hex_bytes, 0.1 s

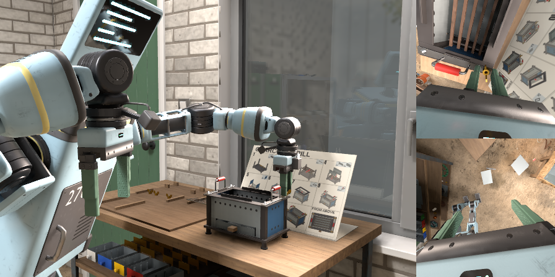R -165 177 683, 1 100 0, -20 0 -98, 110. L 254 325 1348, -1 100 -1, 55 1 84, 25. Base. Camera 482, 0 11 99, 100 0 0

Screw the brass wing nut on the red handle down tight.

800800800800800800000800800800800800800FFF800800800
